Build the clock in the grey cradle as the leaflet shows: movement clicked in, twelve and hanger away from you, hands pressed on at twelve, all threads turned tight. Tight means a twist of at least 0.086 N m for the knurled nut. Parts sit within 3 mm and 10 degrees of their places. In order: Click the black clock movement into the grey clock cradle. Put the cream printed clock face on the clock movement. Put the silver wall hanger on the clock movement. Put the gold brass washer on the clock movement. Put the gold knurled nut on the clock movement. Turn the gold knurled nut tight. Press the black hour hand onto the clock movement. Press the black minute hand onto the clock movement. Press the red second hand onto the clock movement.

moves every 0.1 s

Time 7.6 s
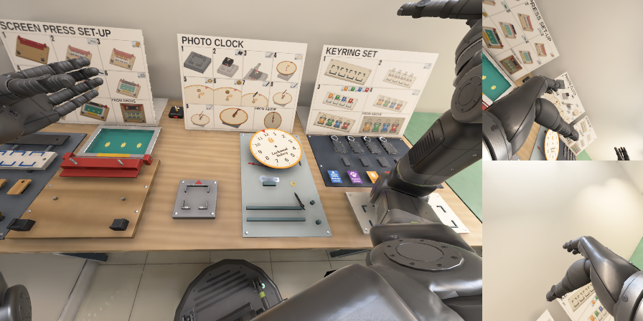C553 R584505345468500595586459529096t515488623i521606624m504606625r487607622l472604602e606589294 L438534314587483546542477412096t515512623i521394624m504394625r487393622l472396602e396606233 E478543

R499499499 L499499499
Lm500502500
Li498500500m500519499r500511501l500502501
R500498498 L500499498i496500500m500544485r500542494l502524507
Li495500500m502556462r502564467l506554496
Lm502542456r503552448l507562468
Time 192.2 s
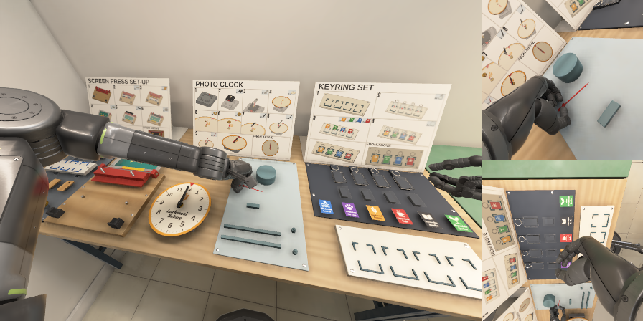C543 R610572312444550566532587462009t515535624i523559625m506559625r490541566l478539560e635554218 L498614340502600502445503416003t517466607i518440608m507457574r490460566l479461560e413531303 E510532

Li501505500
Lt500499500i500505500
Lt500499500i500505500
Lt500498500i501505500
Lt500499500i500502500
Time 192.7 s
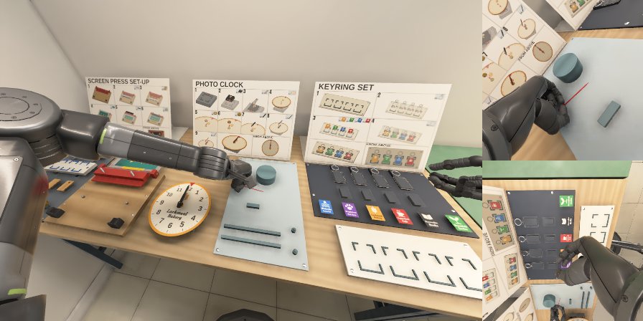C543 R610572312444550566532587462009t515535624i523559625m506559625r490541566l478539560e635554218 L498614340502600502445503416000t517464607i519446609m507457574r490460566l479461560e413531303 E510532

Lt500499498i500502498l500500499
Lt500497497i500503497m500500497r500500497l500500498
Ll500500497
L499497500t501495498i501505498m500500497r500500497
L499493500m500500497r500500497l501499497e498500499
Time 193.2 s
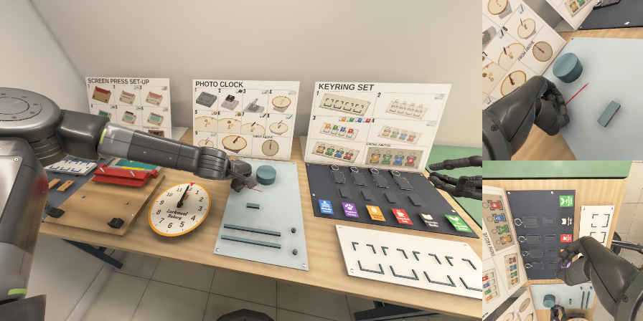C543 R610572312444550566532587462009t515535624i523559625m506559625r490541566l478539560e635554218 L498614340502600502445503416000t517464606i519446608m507457571r490460563l479461557e413531303 E510532

L499490500i501506497m500500497r500500497e496503499
L499489499t501494497m500500497r500500497l501499498e497502499
L499488499m500500497r500500497l500500498
L500487499
L500488499m500500497r500499497l500500498
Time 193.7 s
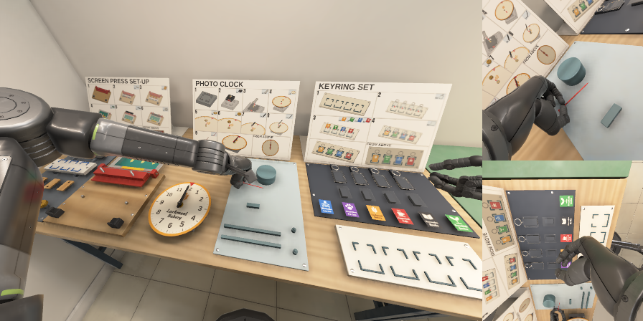C543 R610571312444550566532587462009t515535624i523559625m506559625r490541566l478539560e635554218 L498609340502600502445503416000t518464606i519447608m507456567r491460559l479460554e412530302 E510532

L499491499
Lm500500497l500499498
L499496500
L499498499m500499498r499499499l500499499
hold
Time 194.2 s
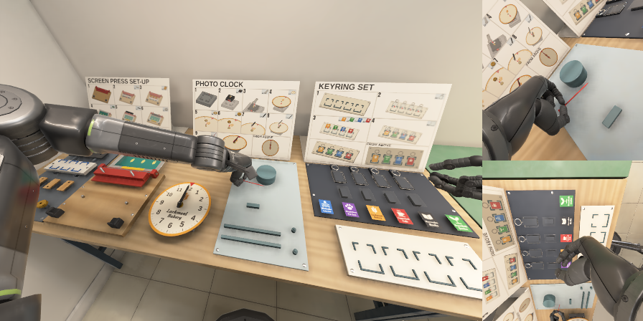C543 R610571312444550566532587462009t515535624i523559625m506559625r490541566l478539560e635554218 L498607340502600502445503416000t518464606i519447608m507456563r490459557l478459551e411529302 E510532

hold
Lm500499500r500498499l500499500
L497498498500498500500
L488493493500488500500
L477486487500476500500
L467480482500465500500e491485490
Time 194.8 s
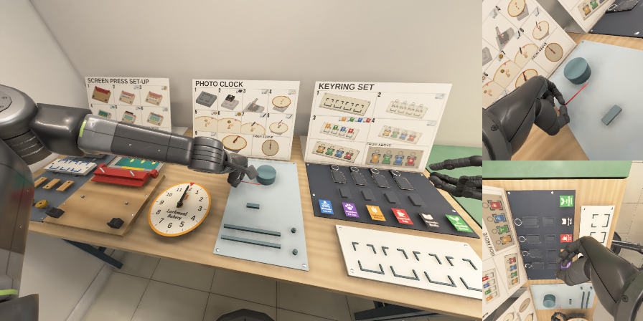C543 R610571312444550566532587462009t515535624i523559625m506559625r490541566l478539560e635554218 L494604337502600502458503409000t518464606i519447608m507455563r490457556l478458551e409528300 E510532

L462477480500459500500e496482490
L459477478500456501500e500478490
L459479478500456501500
L459484478500455501500
L459490478499455501500e504488496
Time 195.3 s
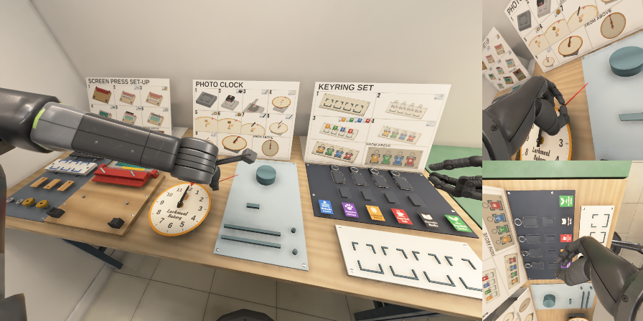C543 R611572313444550566532587462009t515535624i523559625m506559625r490541566l478539560e635554219 L475595328501600503527503404000t518464606i519447608m507455563r490457556l478458551e407520296 E510532

L458496477499455501500
L459500478499456501500
L460504478499457502500
L463506480499460502500e496502500
L471510484499471501500
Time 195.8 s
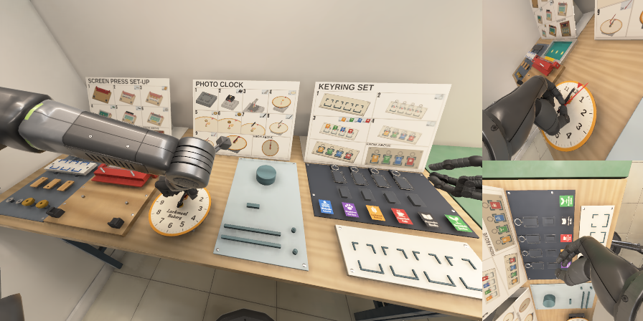C543 R611572313444550566532587462009t515535624i523559625m506559625r490541566l478539560e635554219 L457596318498600502583503445000t518464606i519447608m507455563r490457556l478458551e407520295 E510532

L479512489500483501500
L488511493500493500500
L494506497
L498501499499499500500
hold
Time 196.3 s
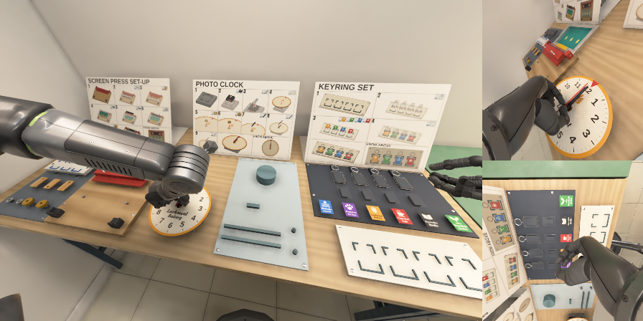C543 R611572313444550566532587462009t515535624i523559625m506559625r490541566l478539560e635554219 L451600315498600501591503459000t518464606i519447608m507455563r490457556l478458551e405522295 E510532

L499499499
hold
hold
L499500499500499500500
L498501499
L498502500500499500500
